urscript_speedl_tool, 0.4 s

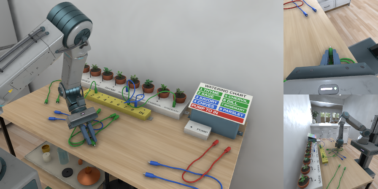R -173 610 672, 45 71 -55, -77 0 -63, 13. Base. Camera 625, 2 51 86, 100 -4 0

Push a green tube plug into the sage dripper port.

speedl(in_tool([0.037, 0.000, -0.044, -0.01, -0.08, 0.02]), a=5)
rq_move(255)
set_base([0.000, 0.000, 0.000])
